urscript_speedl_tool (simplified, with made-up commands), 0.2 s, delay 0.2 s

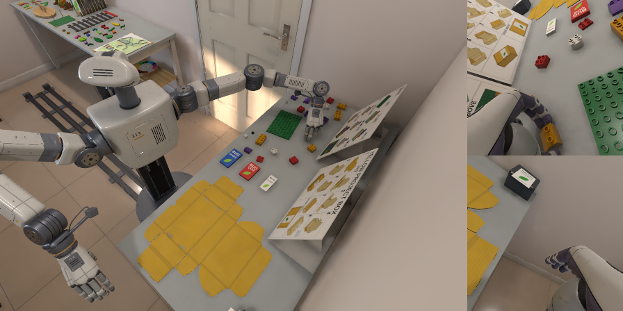R -420 800 189, 0 100 0, 66 0 -75, 96, tips 15 -12 123, 21 106 124, 4 106 125, -13 107 122, -28 104 102. L 355 909 875, 0 100 0, 23 0 97, 37, tips 15 -20 124, 24 -72 125, 6 -72 125, -10 -41 66, -21 -39 60. Base. Camera 930, -2 78 63, 100 2 0

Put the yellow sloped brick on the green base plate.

right: speedl(in_tool([0.000, 0.000, 0.000, 0.00, 0.00, 0.00]), a=5)
right: rq_move(0)
right: set_thumb([0.000, 0.000, 0.000])
right: set_index([0.000, 0.000, 0.000])
right: set_middle([0.000, 0.000, 0.000])
right: set_ring([0.000, 0.000, 0.000])
right: set_little([0.000, 0.000, 0.000])
left: speedl(in_tool([0.000, 0.000, 0.000, 0.00, 0.00, 0.00]), a=5)
left: rq_move(188)
left: set_thumb([0.001, 0.001, 0.000])
left: set_index([0.000, 0.016, 0.000])
left: set_middle([0.000, 0.019, 0.000])
left: set_ring([0.000, 0.000, 0.000])
left: set_little([0.000, 0.000, 0.000])
set_base([0.000, 0.000, 0.00])
